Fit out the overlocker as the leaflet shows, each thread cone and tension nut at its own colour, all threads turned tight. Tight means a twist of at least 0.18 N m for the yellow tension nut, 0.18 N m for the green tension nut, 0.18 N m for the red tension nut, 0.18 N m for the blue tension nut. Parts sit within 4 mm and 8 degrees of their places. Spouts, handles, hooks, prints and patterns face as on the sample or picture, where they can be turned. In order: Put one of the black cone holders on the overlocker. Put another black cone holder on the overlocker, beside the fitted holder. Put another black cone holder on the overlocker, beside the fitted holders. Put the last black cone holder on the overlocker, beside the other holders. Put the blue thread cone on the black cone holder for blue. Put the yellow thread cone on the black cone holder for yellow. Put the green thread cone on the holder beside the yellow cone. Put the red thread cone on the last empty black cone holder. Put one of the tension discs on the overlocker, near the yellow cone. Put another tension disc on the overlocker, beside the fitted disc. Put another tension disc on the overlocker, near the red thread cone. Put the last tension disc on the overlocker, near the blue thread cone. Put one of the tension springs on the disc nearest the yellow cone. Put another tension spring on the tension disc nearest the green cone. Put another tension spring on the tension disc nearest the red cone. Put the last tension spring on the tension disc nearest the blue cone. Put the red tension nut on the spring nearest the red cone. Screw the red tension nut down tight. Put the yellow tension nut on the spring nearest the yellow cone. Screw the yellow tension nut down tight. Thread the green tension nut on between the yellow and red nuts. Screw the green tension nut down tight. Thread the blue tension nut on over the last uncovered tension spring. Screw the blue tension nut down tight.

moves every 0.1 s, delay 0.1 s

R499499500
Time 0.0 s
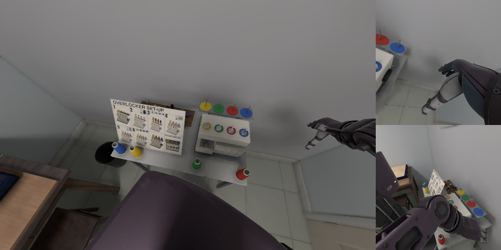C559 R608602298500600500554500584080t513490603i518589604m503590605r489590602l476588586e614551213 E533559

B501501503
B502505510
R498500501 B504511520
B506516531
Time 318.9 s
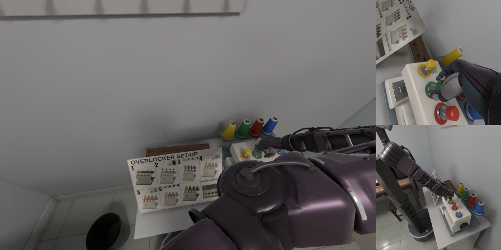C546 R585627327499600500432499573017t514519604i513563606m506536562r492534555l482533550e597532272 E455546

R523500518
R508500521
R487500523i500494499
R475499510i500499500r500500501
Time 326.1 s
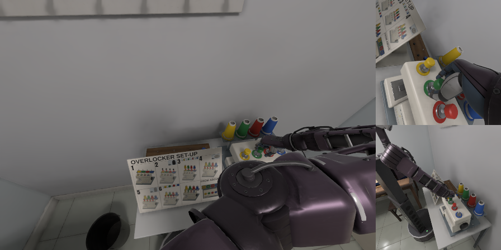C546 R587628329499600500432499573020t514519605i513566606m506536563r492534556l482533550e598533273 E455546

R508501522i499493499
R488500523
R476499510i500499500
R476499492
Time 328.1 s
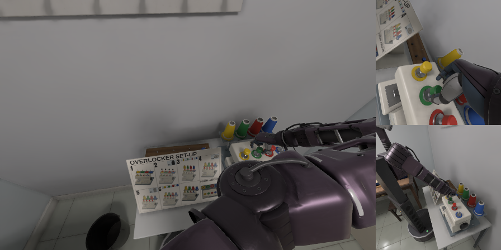C546 R579628329500600500432500573020t511516605i513561606m506536563r492534556l482533550e597532273 E455546

R520500490t502503500
R521500508
R521500518t499499500
R523500519t499499500
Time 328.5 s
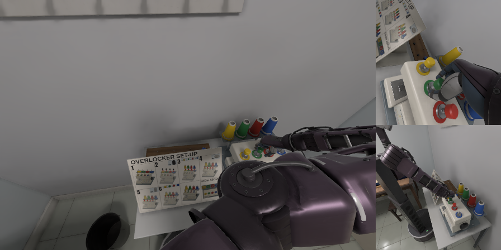C546 R589628330499600500432499573020t514519605i513566606m506536563r492534556l482533550e598534272 E455546

R508500521i499494499
R488500522i500494499
R476499509i500499500
R476499492
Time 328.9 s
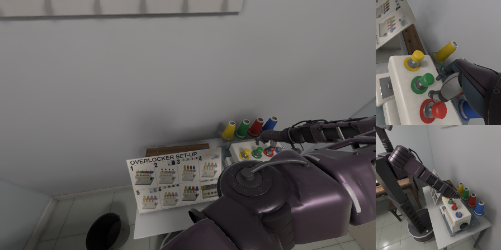C546 R585628335500600500432500573018t512518605i513560605m506536563r492534556l482533550e597534278 E455546

R476499483i500501500
R475499481
R488499478t508506500
R507500477t507509499
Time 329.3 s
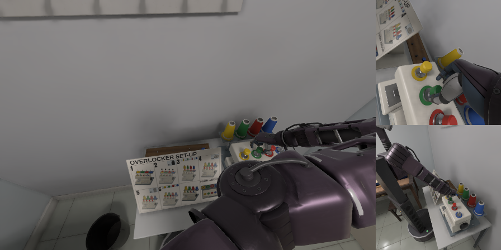C546 R580628328500600500432500573019t513517605i513561605m506536563r492534556l482533550e597532273 E455546

R520500490t502503499
R521500508t499500500e502508503
R522500518
R525500517
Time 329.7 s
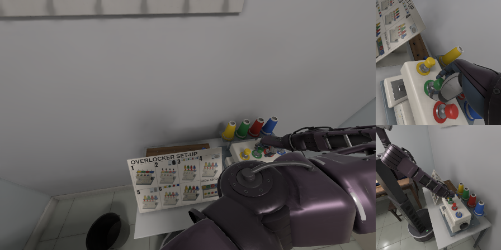C546 R587628329499600500432499573020t513518604i513566606m506536563r492534556l482533550e598534272 E455546

R520500509i499494499
Ri500494499
Ri500498500
Ri500500501
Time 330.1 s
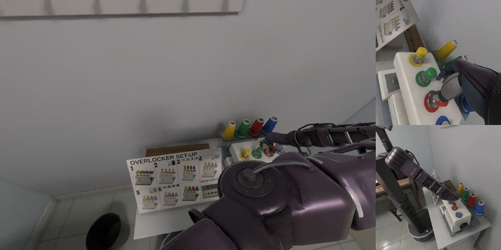C546 R592628331499600500432499573017t513518605i513560605m506536563r492534556l482533550e598535273 E455546

hold
hold
R488500512
R477500521i500500499
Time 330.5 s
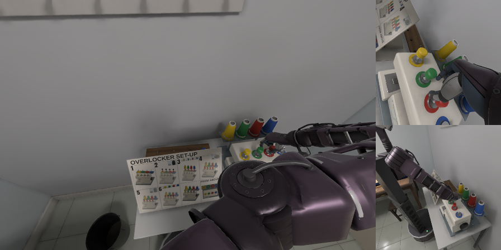C546 R591628332500600500432500573018t513518605i513561606m506536563r492534556l482533550e598535274 E455546

R472500512
R476500493
R477499482
R476498480500500500500
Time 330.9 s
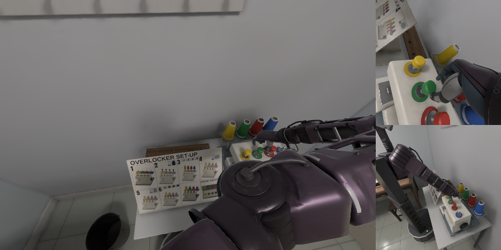C546 R583628333500600500432500574022t506514604i513561605m506536563r492534556l482533550e596533275 E455546

R488498477t509505500
R507499476t508509500
R520500490t503504500
R522500508t499501500
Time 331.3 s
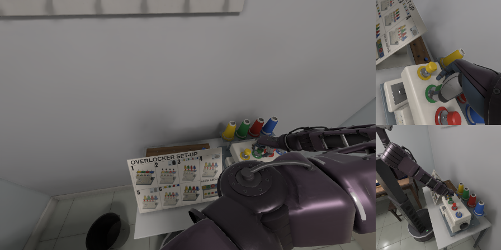C546 R584628326500600500432500574017t515519605i513561605m506536563r492534556l482533550e598532270 E455546

R522500518
R523501519t498499500
R508501521i499493500
R487500522
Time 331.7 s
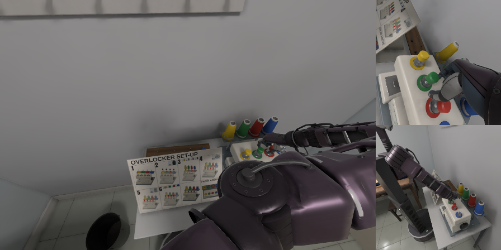C546 R591628333500600500432500573018t513518605i513561605m506536563r492534556l482533550e597535275 E455546

R476499510i500499500
R475499493e500497495
R476499483e501495488
R476499481t504501500e501496489
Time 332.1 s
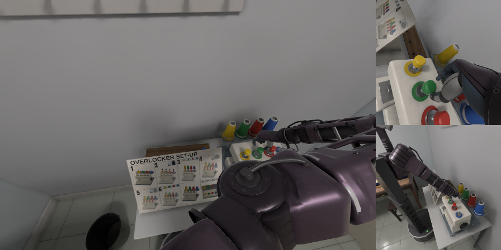C546 R583628333501600500432500574022t504514604i513560605m506536563r492534556l482533550e597533275 E455546

R489499476t510505500e502497485
R506499475t513509500e504502479
R518499489t505505500
R521500508t500501500
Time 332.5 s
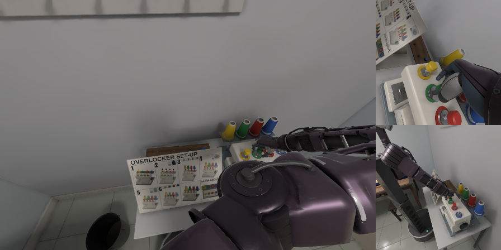C546 R584628326500600500432500574017t515519604i513560605m506536563r492534556l482533550e598533270 E455546

R522501518499500500500
R524501520t498499500
R512501525
R490501525i499493499
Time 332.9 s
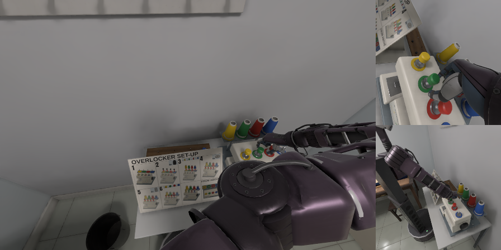C546 R591629333500600499432500573018t513518604i513562605m506536563r492534556l482533550e598535275 E455546

R476499510
R475498491i500499500
R476498481
R476499481i500501500
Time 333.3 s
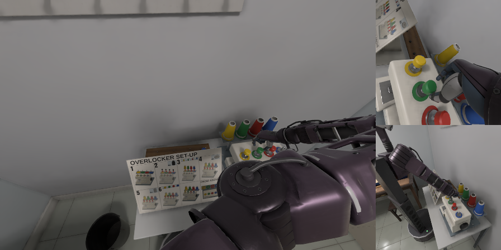C546 R583629333501600500432501574022t505514604i513560605m506536563r492534556l482533550e597533275 E455546

R489499478t509505500
R507499476t509509500
R519499490t503504500
R521500508t500501500
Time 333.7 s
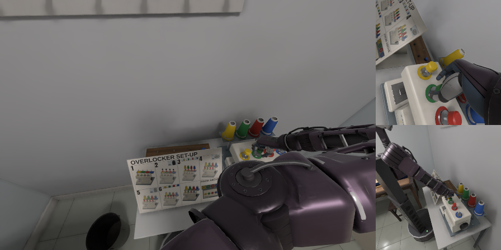C546 R584628326500600500432500574017t515519604i513561605m506536563r492534556l482533550e598532270 E455546

R521500518t498499500
R522500517i499498500e501509509
R507501509i499494500
R485502501i500494500
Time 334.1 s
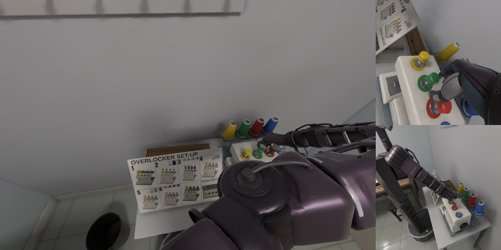C546 R590629331500600499432500573018t513518604i513562605m506536563r492534556l482533550e598535273 E455546

R478500498i500498500
hold
R495499500
Ri500501500
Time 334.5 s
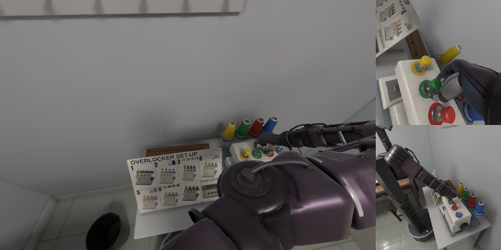C546 R585629331500600500432501574017t513518604i513560605m506536563r492534556l482533550e598534274 E455546

hold
Rt500505500i500495500
Ri500495500
Ri500495500
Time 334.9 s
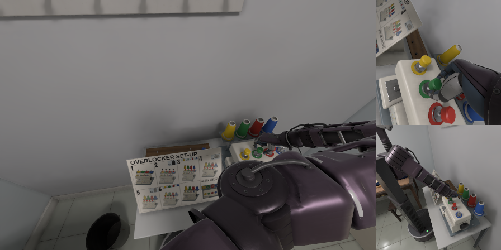C546 R585629331500600500432500574014t513521605i513558605m506536563r492534556l482533550e597534274 E455546

Rt500499500i500497500
Rt501511497i502489497m500500499r500500499
Rt502523493i503478492m500500497r500500497l501500498
Rt503531487i505471486
Ri505472487m500500497
Rt503530487i505471487m500500497r500500498l500500498
Ri505471487r500500498
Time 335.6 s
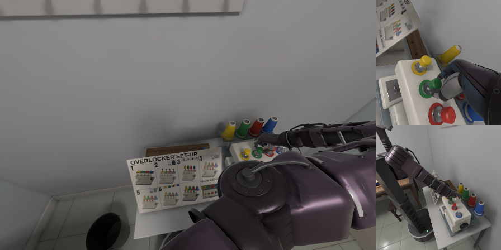C546 R585629331500600500432500574010t513523604i513555605m506536559r492534553l482533548e597534274 E455546

R498499500500507500500m500500497r500500498l500500498
R498499500500519500500
R498499500500529500500m500500497r500500498l500501498
R499499500500533499500
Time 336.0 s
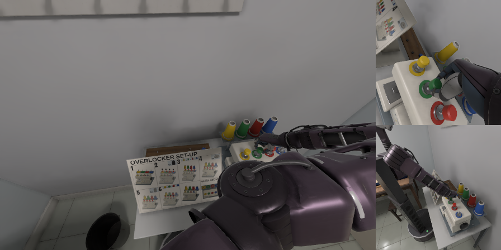C546 R585629331500600500448500585010t510523604i514555605m506536556r492533551l482534545e597533271 E455546

R499499501500535499500t508530487m500500498r500500498l500501498
R500499501500535499500
R500499500500535500500
R500499500500535500500t514530487m500501499r500501499l500501499
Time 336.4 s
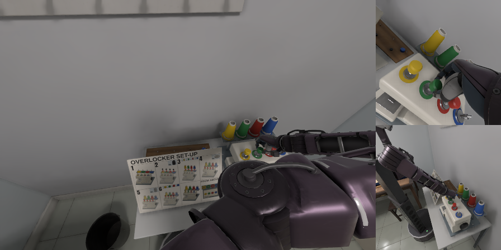C546 R585629331500600500490500600009t505524603i515554605m506536554r492533549l482534544e599533267 E455546

R500499500500531499500e502507498
R500499500500523499500t517530487
R500499500500516499500
R500499499500513500500t519531487r499501499
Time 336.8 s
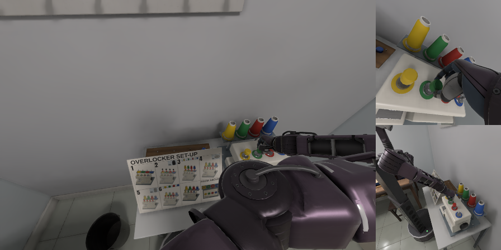C546 R585629331500600500522500597009t504524603i516553605m506537553r492534548l482535543e599536266 E455546

R500499499500512499500
R499499500500497500500t520531486
hold
Rt521532486r500501499
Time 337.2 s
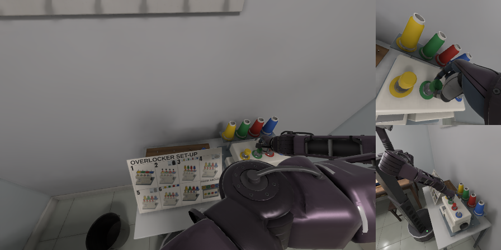C546 R585629331500600500523500597010t506523604i516554605m506537553r491535547l482535543e599536266 E455546

hold
Rt520532485i503473487
Rt514522493i501480492
Rt504505499i500495499
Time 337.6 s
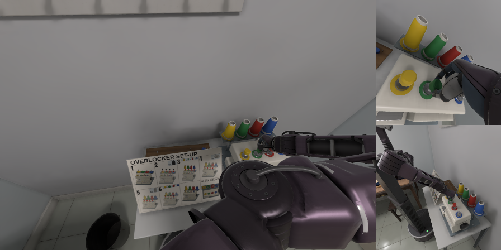C546 R585629331500600500523500597010t507523604i517554605m506537553r491536547l482535543e599536266 E455546

R498500499500500500500t499499500i501501500
R497500500500499500500t499496500i499504500
Rt501492500i500506500m500500501r500499501l500500501
R499500500500498499500t505482500i499519500m500499505l500498502
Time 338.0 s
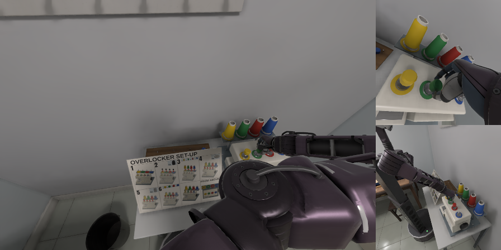C546 R585629331500600500522500598018t506517604i517559606m506537553r492535547l482535543e599536266 E455546

R499497500t505486500i497515500m500500505r500500504l501497503
R497489501500501500500t505492500i497509499m500500505r500499503l500499503
R493481504500504500500t503499500m500500505r500499506l500500502
R484475510500505500500i499499500l500500502
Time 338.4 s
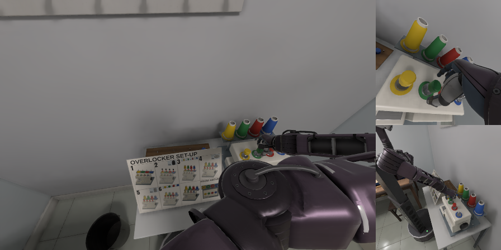C546 R584626332500600500523500597035t512506604i514571605m506537559r492534551l482534546e598533266 E455546

R472474516t501501500i499500500
R458479521499499500500r500500502
R447485523499494500500l500500501
R441492523499490500500l500500501
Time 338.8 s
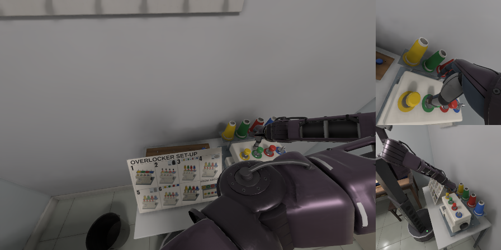C546 R571617339500600499523501597034t512507604i513571605m506537562r492534555l482533548e595528275 E455546

R440496522499487500500m500500501r500500501l500500501
R440503522500486500500l501500501
R444510524501486500500l501500501
R449519530502487500500
